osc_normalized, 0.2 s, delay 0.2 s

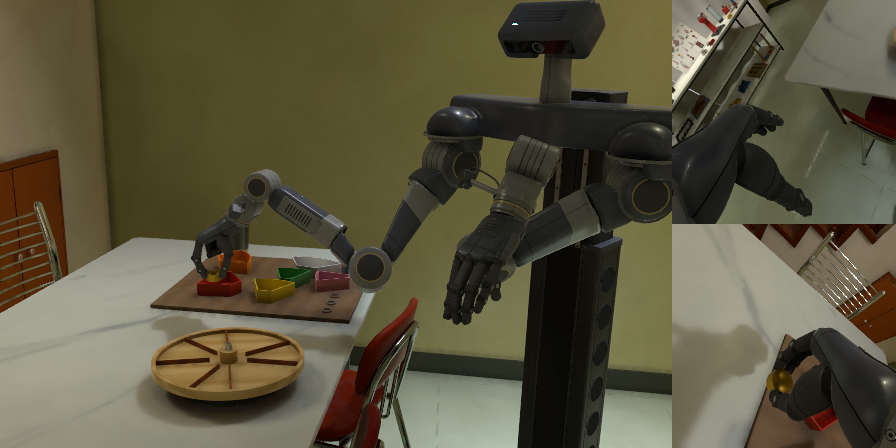R 465 -581 112, 0 -1 -100, 54 -84 1, 24, tips 14 27 124, 24 65 125, 7 67 125, -10 43 56, -22 42 51. L 493 144 243, 0 0 -100, -100 -1 0, 96, tips 15 12 123, 21 -106 124, 4 -106 125, -12 -107 122, -28 -104 102. Base. Camera 1372 729 627, -68 -69 -25, -71 70 1

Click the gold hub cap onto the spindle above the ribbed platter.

[0.141, 0.244, 0.000, -0.004, 0.000, 0.074, 0.81, 0.000, 0.000, 0.000, 0.000, 0.000, 0.000, 0.000, 0.000, 0.000, 0.000, 0.000, 0.000, 0.000, 0.000, 0.000, 0.000, 0.000, 0.000, 0.000, 0.000, 0.000, -1.00, 0.000, 0.000, 0.000, 0.000, 0.000, 0.000, 0.000, 0.000, 0.000, 0.000, 0.000, 0.000, 0.000, 0.000, 0.000, 0.000, 0.000, 0.000]
